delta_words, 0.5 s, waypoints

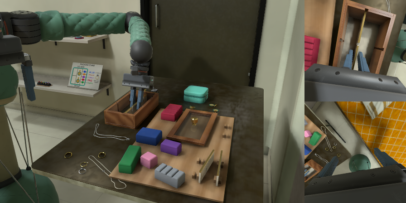R -298 195 474, 0 100 0, -72 0 -70, 110. L -68 407 939, -12 95 -29, -93 0 37, 16. Camera 441, 0 38 92, 100 1 0

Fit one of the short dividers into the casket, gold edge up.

R right 0 tipaway 0 L right 4 up 40 near 6 tipaway 5 tipright 2 open 4
